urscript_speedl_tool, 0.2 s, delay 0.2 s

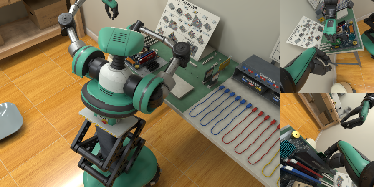R -56 1028 1443, 21 92 33, -63 -12 76, 0, tips 13 42 123, 24 52 125, 7 54 124, -10 43 56, -22 42 51. L -200 941 1563, 0 100 1, -94 -1 34, 6, tips 15 -37 125, 23 -57 126, 6 -57 125, -10 -40 66, -21 -39 60. Base. Camera 1964, -1 74 67, 100 1 0

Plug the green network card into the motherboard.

speedl(in_tool([-0.004, 0.008, -0.010, 0.00, 0.00, 0.00]), a=5) # right
rq_move(248) # right
set_thumb([0.003, -0.016, 0.000]) # right
set_index([0.003, 0.015, -0.003]) # right
set_middle([0.000, 0.016, -0.002]) # right
set_ring([0.000, 0.000, 0.000]) # right
set_little([0.000, 0.000, 0.000]) # right
speedl(in_tool([0.000, 0.000, 0.000, 0.00, 0.00, 0.00]), a=5) # left
rq_move(240) # left
set_thumb([0.000, 0.000, 0.000]) # left
set_index([0.000, 0.000, 0.000]) # left
set_middle([0.000, 0.000, 0.000]) # left
set_ring([0.000, 0.000, 0.000]) # left
set_little([0.000, 0.000, 0.000]) # left
set_base([0.000, 0.000, 0.00])
